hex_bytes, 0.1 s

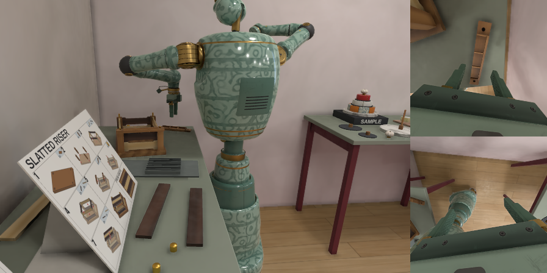R 313 114 1833, 1 100 0, 90 -1 43, 110. L -170 386 1606, 0 100 0, 23 0 97, 58. Base. Camera 485, 1 31 95, 100 -4 0

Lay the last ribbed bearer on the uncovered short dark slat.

8008008008008008000007FC7FC8257FC80C7DB787800800800
